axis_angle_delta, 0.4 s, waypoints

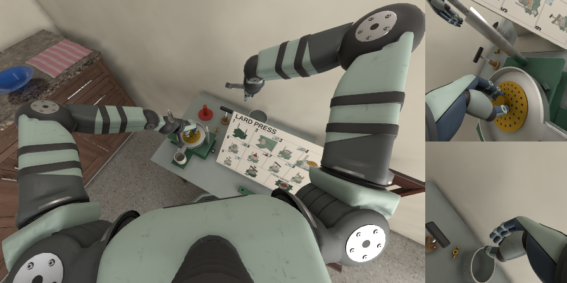R 570 -235 228, 1 0 -100, 86 -50 1, 16, tips 13 25 104, 18 54 105, 4 54 105, -10 54 102. L 483 49 98, 5 5 -100, -56 83 2, 17, tips 13 -23 105, 20 -51 106, 5 -52 105, -8 -36 47. Base. Head -8 64. Camera 117 -9 737, 43 -6 -90, -14 -99 0

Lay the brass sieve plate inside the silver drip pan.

right position: 0.0 0.0 0.0; gripper: 1.7; thumb: 0.0 -0.1 0.0; index: 0.0 0.1 0.0; middle: 0.0 0.0 -0.1; ring: 0.0 0.0 0.0
left position: 0.0 0.0 0.1; rotation: -0.72 0.70 0.00 3.1; gripper: 0.2; thumb: 0.2 -1.8 -0.5; index: -0.2 1.0 -0.4; middle: 0.0 0.8 -0.3; ring: 0.0 0.1 0.0
head: 0.0 -0.1
